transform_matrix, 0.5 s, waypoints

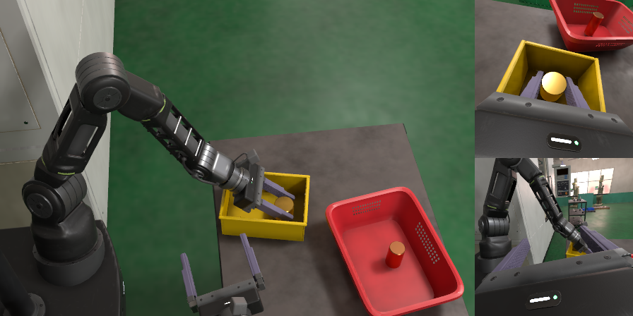R 397 -15 269, -16 98 -7, 97 17 15, 110. L 581 225 39, 76 -17 -62, -22 -98 0, 47. Camera 411 -655 1356, 4 62 -78, 99 -10 -3
right matrix: -0.160 0.974 -0.158 0.397 0.044 0.167 0.985 -0.015 0.986 0.150 -0.070 0.269; gripper: 0.110
left matrix: 0.610 -0.216 0.763 0.581 -0.135 -0.976 -0.168 0.225 0.781 0.000 -0.625 0.039; gripper: 0.047

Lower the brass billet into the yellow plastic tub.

right matrix: -0.161 0.974 -0.158 0.397 0.044 0.167 0.985 -0.015 0.986 0.151 -0.070 0.269
left matrix: 0.613 -0.215 0.761 0.580 -0.138 -0.977 -0.165 0.225 0.778 -0.004 -0.628 0.037; gripper: 0.063
